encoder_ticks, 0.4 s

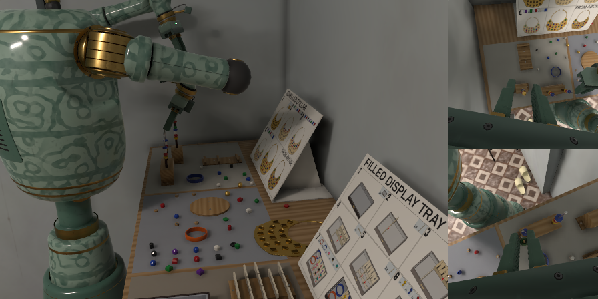R joints 76 27 -88 101 -105 85 -85, 358 -10 201, -31 39 -87, 78 63 0, 13. L joints 99 33 -79 81 -113 99 -41, 557 124 408, 19 -34 -92, -86 -50 0, 26. Torso joints 454. Base. Camera -505 -1140 591, 67 67 -32, 70 -71 -4
2910,2358,1051,3197,856,3012,1085,13,3180,2418,1147,2967,764,3179,1585,26,454,0,0,2048

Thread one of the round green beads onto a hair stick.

2900,2340,1047,3209,840,2998,1118,10,3180,2417,1146,2966,764,3179,1585,26,454,0,0,2048
